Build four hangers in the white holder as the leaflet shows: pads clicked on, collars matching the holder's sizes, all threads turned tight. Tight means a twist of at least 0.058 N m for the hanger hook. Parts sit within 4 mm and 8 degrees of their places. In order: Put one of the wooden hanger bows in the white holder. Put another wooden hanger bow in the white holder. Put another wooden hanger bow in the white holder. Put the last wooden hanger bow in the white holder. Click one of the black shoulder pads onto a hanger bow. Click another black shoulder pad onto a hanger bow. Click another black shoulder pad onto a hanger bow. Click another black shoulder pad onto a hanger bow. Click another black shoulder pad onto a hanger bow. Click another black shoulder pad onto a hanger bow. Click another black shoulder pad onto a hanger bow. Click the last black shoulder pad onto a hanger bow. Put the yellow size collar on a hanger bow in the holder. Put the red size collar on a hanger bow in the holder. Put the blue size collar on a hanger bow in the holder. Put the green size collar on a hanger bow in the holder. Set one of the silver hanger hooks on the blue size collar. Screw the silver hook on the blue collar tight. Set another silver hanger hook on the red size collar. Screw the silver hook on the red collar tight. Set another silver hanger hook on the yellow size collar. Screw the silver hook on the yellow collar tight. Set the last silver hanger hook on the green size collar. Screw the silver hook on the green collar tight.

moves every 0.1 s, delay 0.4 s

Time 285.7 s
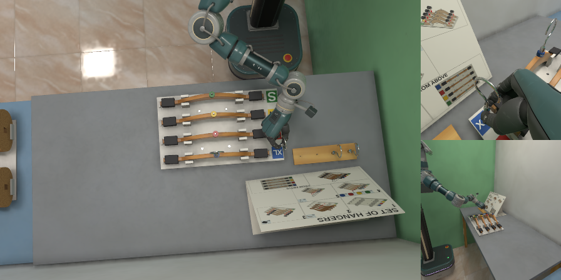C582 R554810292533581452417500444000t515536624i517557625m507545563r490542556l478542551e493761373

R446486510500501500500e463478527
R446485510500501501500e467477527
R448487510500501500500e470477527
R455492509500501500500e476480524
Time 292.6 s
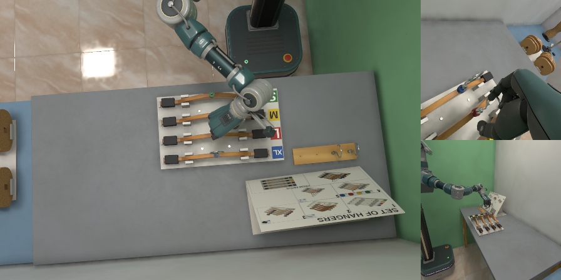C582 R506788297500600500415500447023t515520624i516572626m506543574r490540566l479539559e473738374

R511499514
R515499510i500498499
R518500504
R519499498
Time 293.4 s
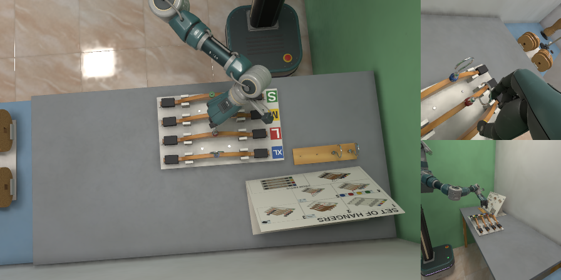C582 R507788306500600500415500447024t515520624i515575625m506543574r490540566l479539559e469738378

R491499487
R487499491
R484500498
R484499505i500501500
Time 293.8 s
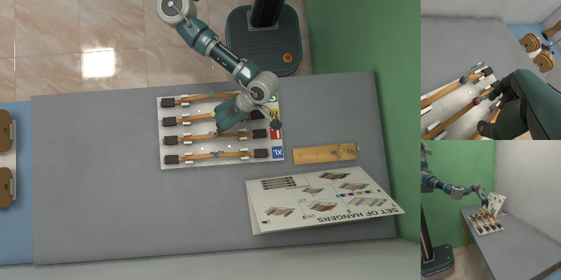C582 R512788301500600500415500447023t515520624i515573625m506543574r490540566l479539559e473738374

R487499511i500502500
R491499515
R497500517
R503500518
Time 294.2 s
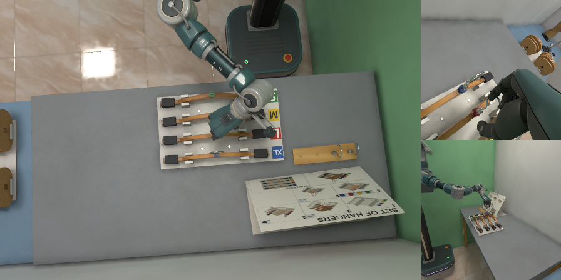C582 R507788297500600500415500447023t515520624i515573626m506543574r490540566l479539559e473737374

R510500515i500499499
R515499511i499499499
R518499505i499498499
R519499499
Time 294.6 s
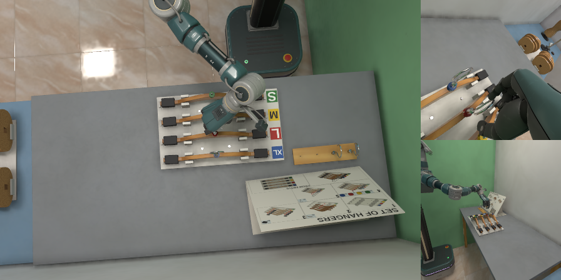C582 R502788302500600500415500447024t515520624i515575626m506543574r490540566l479539559e468737379

R516499492i500498500
R511499487
R504499485
R498500485i501500501e506496493
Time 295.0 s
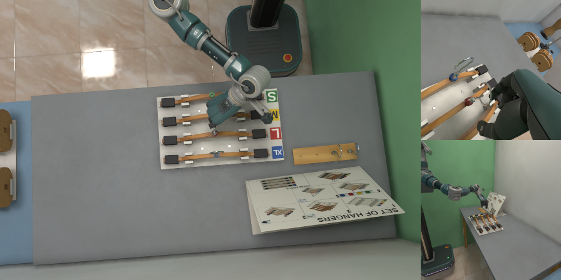C582 R507788306500600500415500447025t515520624i515575625m506543574r490540566l479539559e468738379

R492500487
R488499491
R485499497
R483499503
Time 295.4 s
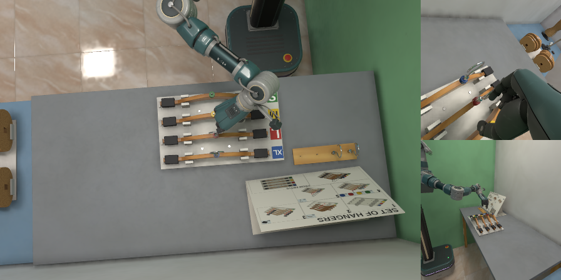C582 R511788302500600500415500447024t515520624i515573625m506543574r490540566l479539559e473739374

R486499510i499502500
R490499515
R497500517
R503500518
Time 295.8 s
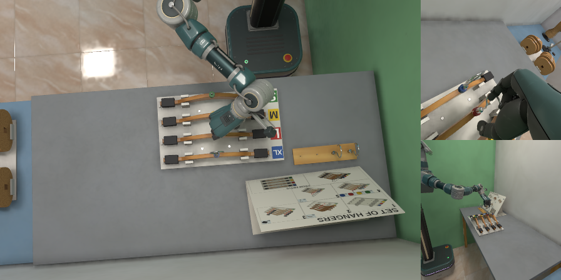C582 R507788297500600500415500447023t515520624i516572626m506543574r490540566l479539559e473738374

R509500516
R514499512i500499499
R517499505
R518499500500499500500
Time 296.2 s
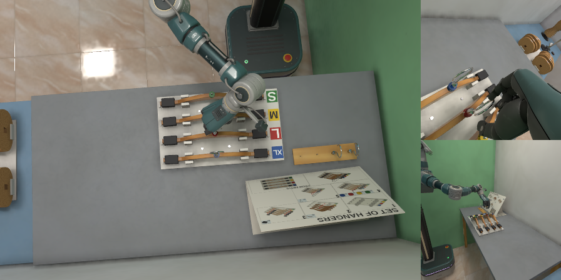C582 R502788302500600500415500447024t515520624i515574626m506543574r490540566l479539559e468737378

R516499494500495500500i500498500
R511499490500491500500
R504499488500486500500e498495500
R496499488500482500500e491492506
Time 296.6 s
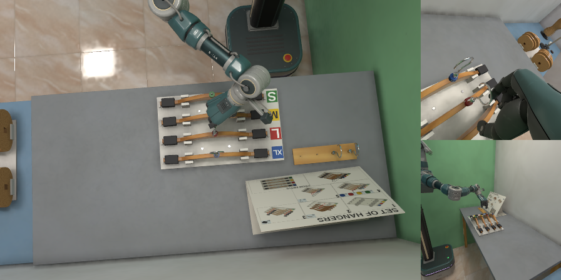C582 R506788306500600500415500447025t515520624i515575625m506543574r490540566l479539559e468738379

R489499490499481500500e486492511
R484499493499481500500
R481499499499481500500
R480499504500480500500
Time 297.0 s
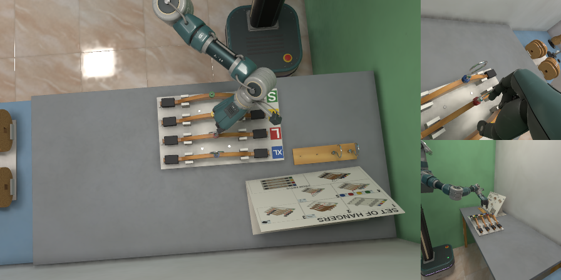C582 R511788302500600500422500437024t515520624i515574625m506543574r490540566l479539559e470738377

R482500511500480500500
R485500516500481500500
R491499519499481500500i500501500
R497499519499481500500
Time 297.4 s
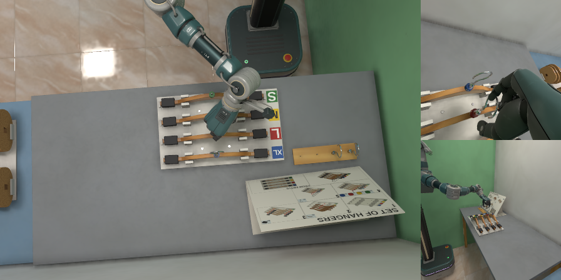C582 R505788299500600500443500418023t515520624i515573625m506543574r490540566l479539559e463735383

R504500517500481500500
R509499513500481500500
R512499507500481500500
R514499501500480500500i500498500
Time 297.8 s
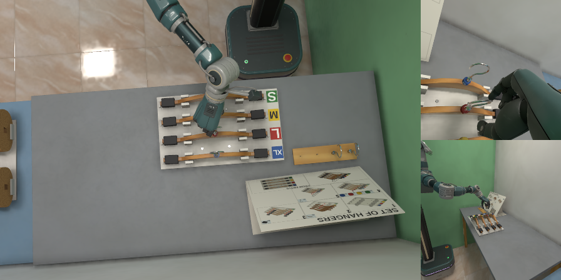C582 R498788304500600500468500405024t515520624i515574625m506543574r490540566l479539559e455731394

R513500494500480500500i500497500
R509500488500481500500i500498500e503498493
R502500485500481500500i500499500
R496499483500481500500
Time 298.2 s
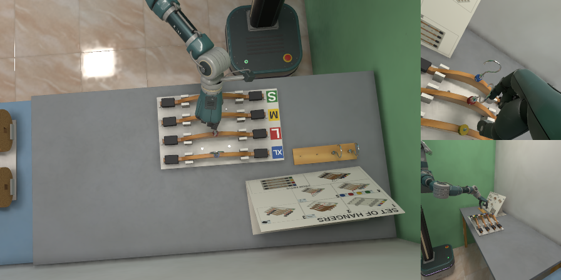C582 R500788309500600499495499400025t515520624i515575625m506543574r490540566l479539559e451729400

R490499485500480500500i500501500
R486498488500480500500i500502500
R491498494499481500500
R499498499499482499500
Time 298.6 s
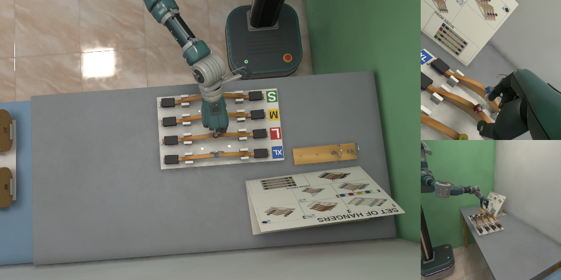C582 R504788305500600500523500403023t515520624i515572625m506543574r490540566l479539559e452728397

R503499501499488500500
hold
hold
R501499502500500500500
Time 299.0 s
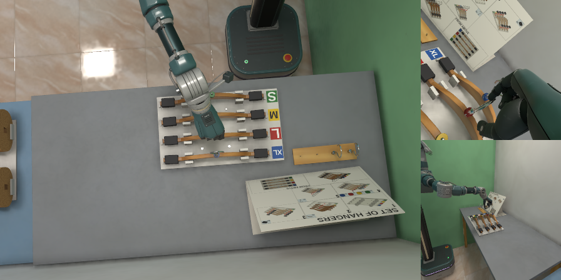C582 R500788300500600500549500413024t515520624i515574625m506543574r490540566l479539559e453729395

hold
hold
hold
hold
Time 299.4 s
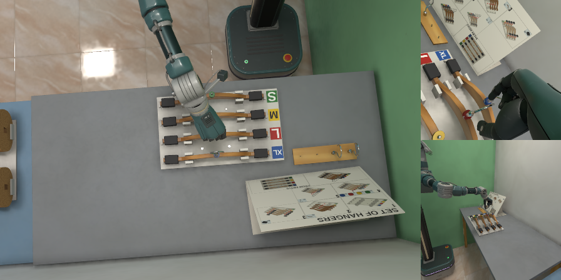C582 R500788299500600499558499418024t515520624i515574625m506543574r490540566l479539559e454729394

R501500502
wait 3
R501500502t500506500i500495500
R501501502t500511500i500490500
R502502501t500505499i500495499
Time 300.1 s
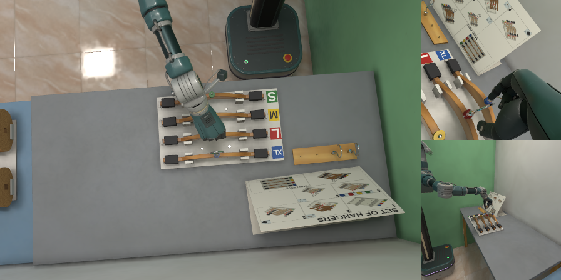C582 R500788300500600499558499418024t515520624i515574625m506543574r490540566l479539559e454729394

R503502499t501519495i502482495m500500498r500500498l500501498
R504502498t500502500i500497500m500500501r500500501l500501500
R504502498500502500500i499500501m500500501r500500501l500500501
R502501499500510500500i499505502
R501500500500520500500t501515495i502486495m500500498r500500499l500500499
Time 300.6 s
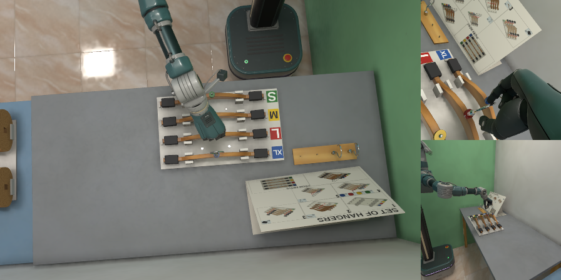C582 R500789300500600499558499418012t515528624i515567625m506543574r490540566l479539559e454730394

R501499501500525500500t500500501i500500501m500501500r499500500l501500500
R501499502500525500500t501508498i501495499m500500499r500500499l500500499
R501499501500526500500t501510496i501491497m500500497r500500497l500500497
R501499501500526500500t501510496i501490496l501500497e503500495
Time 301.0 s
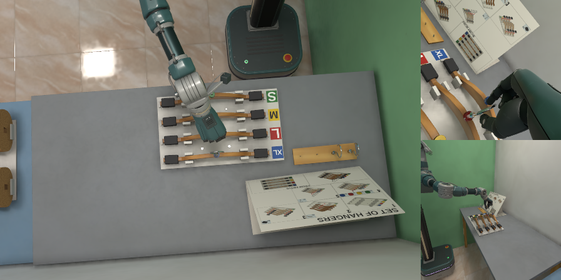C582 R501790299501600500550499413008t515531624i515563625m506543574r490540566l479539560e454730394

R501499501500526500500t501501500i500498500m500500497r500500497
R501498501500526500500t501496502i499503502m500500497r500500497l501501498
R502499502500526500500t501495502i499504502m500500497l500500498
R501499501500525500500i499504501m500500497r500501498l500501498
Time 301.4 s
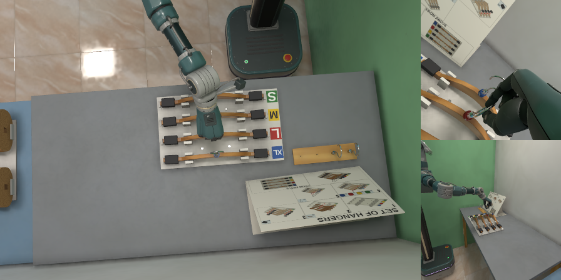C582 R501790299500600500515499401000t515541621i517554622m506543572r490540564l478539557e454730394

R501499501500525501500t502497501
R501499501500526501500t502497501i499504501m500500501r500501500l500501500
R501499501500526500500m500500502r500500501l500500502
R501499502500526500500t502498500i499504501m500500503r500500502e513504484
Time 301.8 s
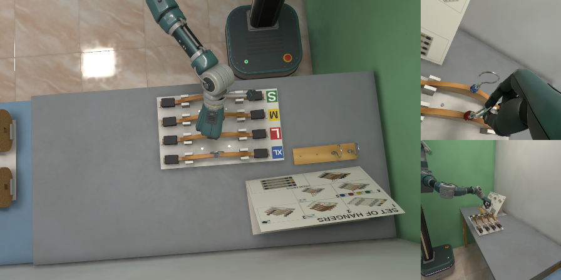C582 R501790299500600499479499402000t513537623i516556624m506544568r490540561l479540555e456731391

R501500502501525500500r500500502l500499502
R501499501501525500500t503499500m500500502r500500502l500499502
R501499501500526500500m500500502
R501499502500526500500t503499501r500500502
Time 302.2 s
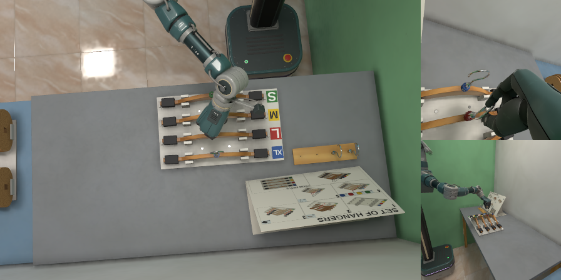C582 R501790299500600499445499416002t513534624i516558625m506544569r490541561l479540555e461734386

R501500502500526500500
R501499502500524501500m500500501
R501499502500515501500l501500501
hold
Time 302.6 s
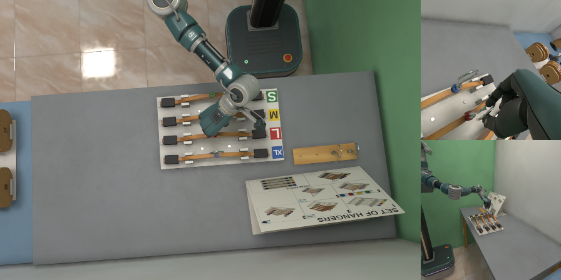C582 R501790299500600499419500441003t511533623i516559625m507543571r490541563l478539557e467736379

hold
hold
R501500501500486500500t506499500i499503500m500500501e490495507
R501500500500472500500t506496501i499506501r500499501l500500501
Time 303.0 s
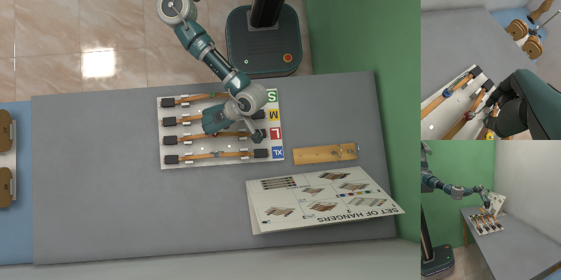C582 R501790299500600499406499465004t509532624i516559625m507543572r490541564l479539558e473739374

R500499501500465500500t505493501i499509501m500500502
R500498501500467500500t502493500r500500501l500500501
R501495501500478500500t501495500i500505500
R502490501499490500500
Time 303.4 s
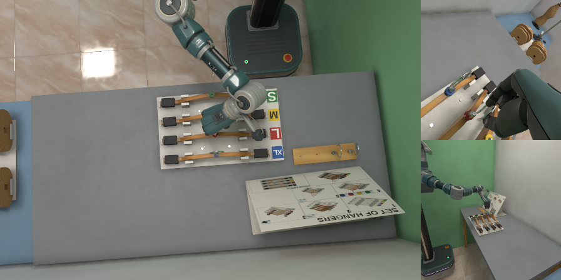C582 R501790299500600500412500453005t511532624i516560625m507543573r490541564l479539558e472738375

R503481501499496500500e496489501
R503475501500498500500e496488501
R509475501499499499500
R518481501498500497500
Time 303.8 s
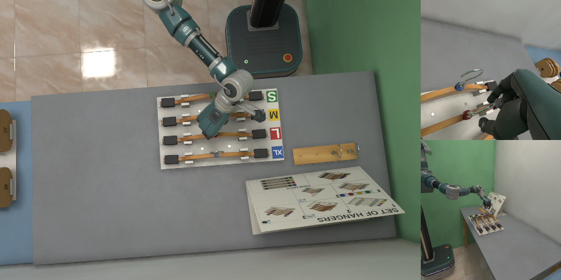C582 R501789299500600500436500423016t515525624i515568626m507543574r491540566l479539559e463735383

R532493500497502495500
R544505499495503494500
R551513498494504494500
R553516498494504494500e524515481
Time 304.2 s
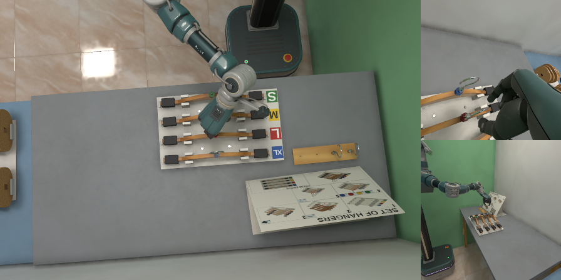C582 R503780299500600499438499421017t515524625i515569625m507543574r491541566l479539559e462731383

R554516498494504494500
R553517499493504493500
R553517499493505493500
R554517499493505493500e533519485
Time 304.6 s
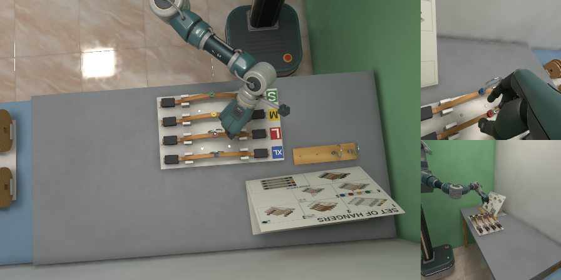C582 R521782298509599492435500424017t515524625i515569625m507543574r491541566l479539559e469735377

R554517499493504494500e534517486
R554517499493504494500e537518488
R554517499493504494500e539520490
R554517499493504494500e541519492
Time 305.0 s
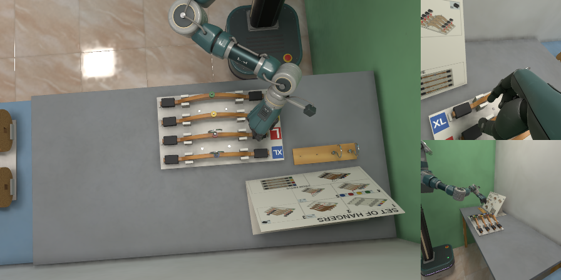C582 R544790297518597482430500429017t515524625i515569625m507543574r491541566l479539559e481743370

R553518499493504494500e542518494
R554517499492504494500e544516496
R554517499492504494500e547515498
R553517499492504494500e548514500
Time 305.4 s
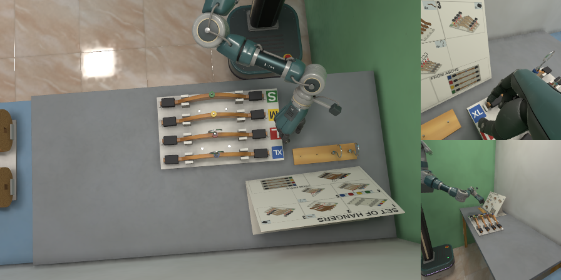C582 R566797296525592472426500433017t515524625i515569625m507543574r491541566l479539559e496751365

R547521499493503495500e546513503
R540526500494503496500e541512506
R526529500496502498500
R513530501498501499500
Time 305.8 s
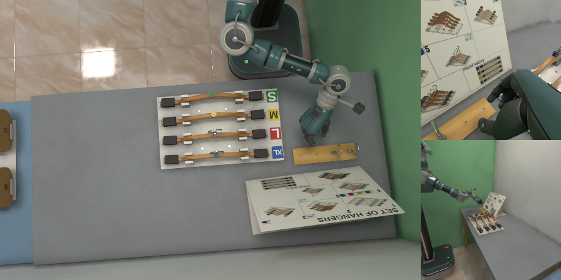C582 R589804295531586461422500438017t515524625i515569625m507543574r491541566l479539559e515757363

R504523501
R501514501
R500506501
R500502501
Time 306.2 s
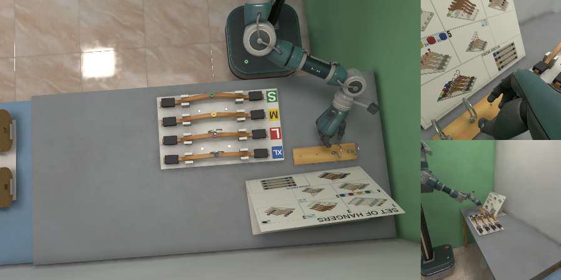C582 R604815295534582454420499440017t515524625i515569625m507543574r491541566l479539559e532763365

hold
hold
hold
hold
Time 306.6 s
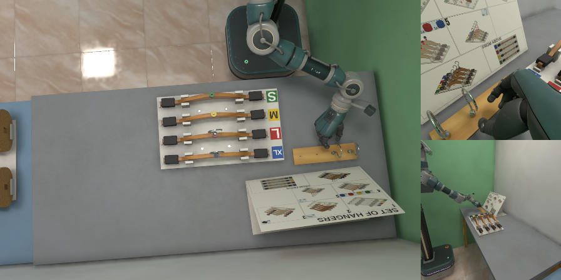C582 R604820295534582453420500440017t515524625i515569625m507543574r491541566l479539559e535765368

R500499500
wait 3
R502504498
R504510494
R507515490499500499500
R509518488
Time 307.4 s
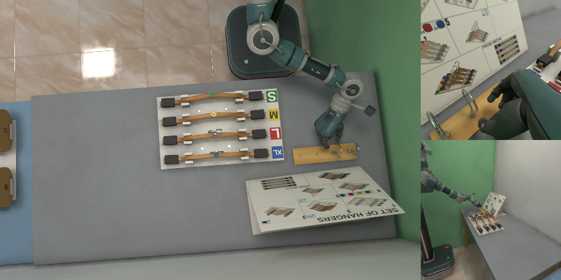C582 R604820294534582454420500440017t515524625i515569625m507543574r491541566l479539559e535765368

R508517489
R506514492
R504510495
R503508497
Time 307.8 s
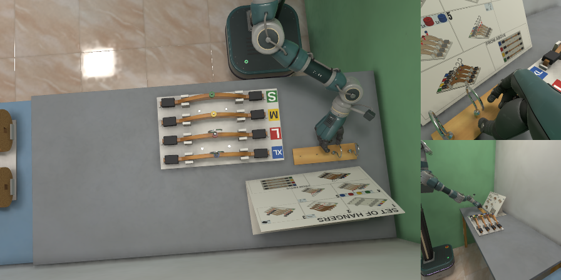C582 R606825291535581453420500440017t515524625i515569625m507543574r491541566l479539559e539765368

hold
hold
hold
Rt500506500i500495500
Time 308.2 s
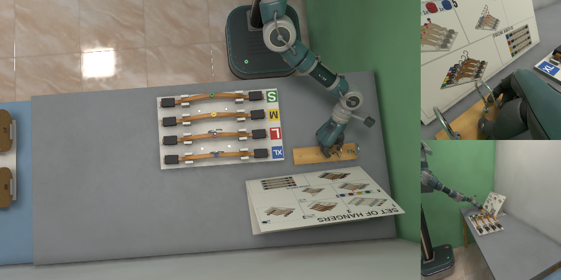C582 R608831287535581453420500440017t515524625i515569625m507543574r491541566l479539559e547765370

hold
Rt500506500i500495500
Rt500505500i500495500
Rt500504500i500495500
Rt500505500i500495500
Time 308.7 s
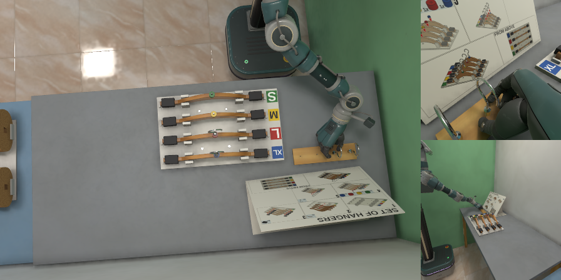C582 R609831287535581453420500440014t515527625i515567626m507543574r491541566l479539559e549765371

Rt500505500i501494500
Rt500505500i501495500
Rt500503499i501496499
Rt500508497i501492497m500500498r500500499l500500499
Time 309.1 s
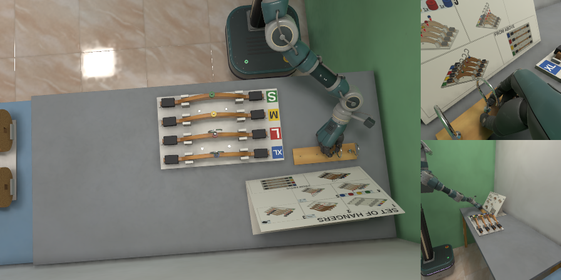C582 R609831287535581453420500440005t515533625i516561626m507543574r491541566l479539559e549765371

Rt501514495i502487495m500500497r500500497l500500497
Rt502515495i502486495m500500497l501500497
Rt502515495i502485495m500500497r499500497
Rm500500497r499500497l501501498
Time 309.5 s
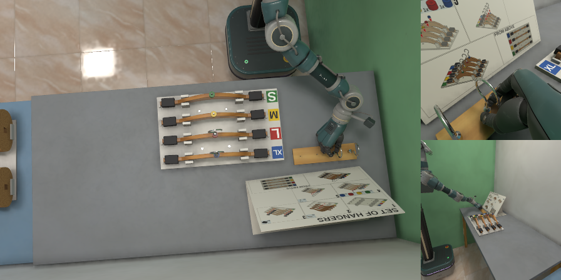C582 R609831287535581453420500440002t515534625i516558626m507543574r491541566l479539559e549765371

Rm500500497l500500498
Rm500500497r500500497l500500498
Rm500500497r500501497l500500498
R500498501
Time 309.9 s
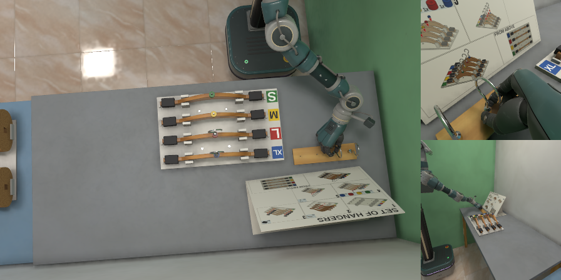C582 R609831287535581453420500440000t515536624i516558626m507544571r490540562l479539556e549765371

R500496501m500500497r500501497l500501498
R500490501
R500483501
R496477502t503515495m500501498r500501499l500501499e484493491
R488475505
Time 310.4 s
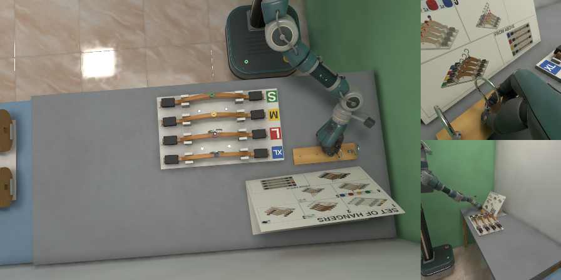C582 R609831287535581453420500440000t515536624i516557626m507544567r490541559l479540553e549765371

R475476508
R462481512500501500500
R453485514e445501499
R449488516500501500500e444499502
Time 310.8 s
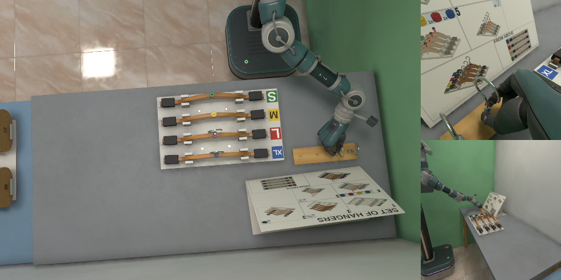C582 R608825287535581453420500440000t515536624i516557626m507544564r490541557l478541552e545764369

R448488516e444497506
R448489516501501500500e446496510
R449488516e449494512
R449489516500501500500e450492515
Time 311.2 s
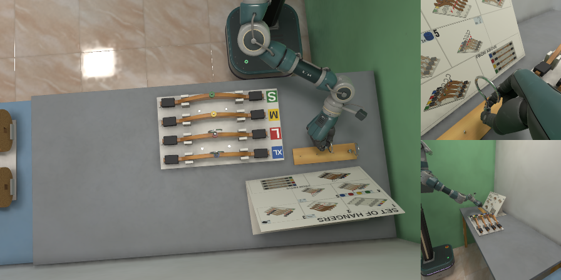C582 R594817291534581452419500441000t516536624i516557626m507545563r490542556l478541551e525764366

R449489517e451490517
R448489516500502500500e452488519
R448488516e454485521
R449488516e456483524
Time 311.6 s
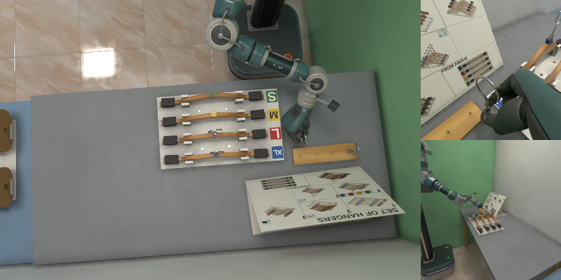C582 R572812297534581453418500442000t516536624i516557626m507545563r490542556l478541551e502762370

R449488516500501501500e457480527
R449489517e459478529
R449488516500501500500e461476531
R448488516500501500500e463474533
